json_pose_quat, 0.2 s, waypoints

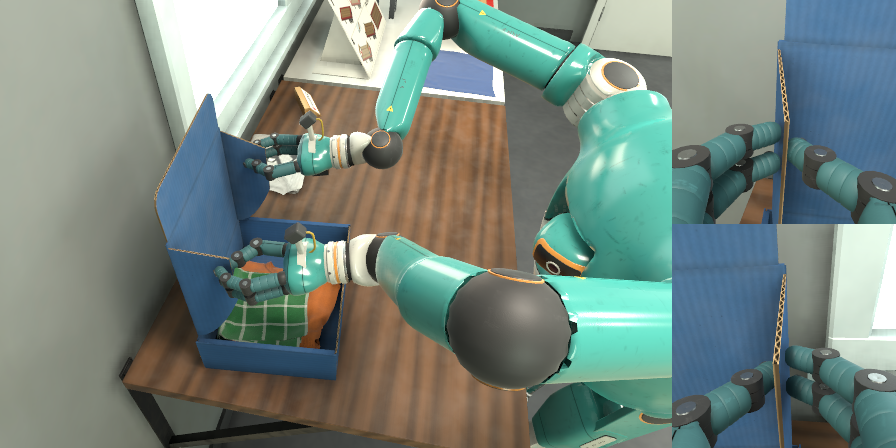R 667 -133 256, 98 1 -17, 1 -100 1, 1, tips 0 -10 145, 12 8 146, -12 8 146. L 652 126 258, 98 5 -17, 5 -100 0, 2, tips 0 9 144, 12 -10 145, -12 -9 145. Base. Camera 465 564 825, 5 -69 -72, -100 -8 1
{"right": {"position": [0.667, -0.133, 0.256], "rotation": [0.001, -0.766, -0.008, -0.643], "gripper": 0.001, "thumb": [0.000, -0.010, 0.145], "index": [0.012, 0.008, 0.146], "middle": [-0.012, 0.008, 0.146]}, "left": {"position": [0.652, 0.126, 0.258], "rotation": [0.017, -0.763, -0.021, -0.646], "gripper": 0.002, "thumb": [0.000, 0.009, 0.144], "index": [0.012, -0.010, 0.145], "middle": [-0.012, -0.009, 0.145]}, "base": [0.000, 0.000, 0.000]}

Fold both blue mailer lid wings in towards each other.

{"right": {"gripper": 0.006, "thumb": [0.000, -0.012, 0.145], "index": [0.012, 0.010, 0.146], "middle": [-0.012, 0.010, 0.146]}, "left": {"position": [0.653, 0.126, 0.257], "gripper": 0.003, "thumb": [0.000, 0.010, 0.144], "middle": [-0.012, -0.010, 0.145]}}
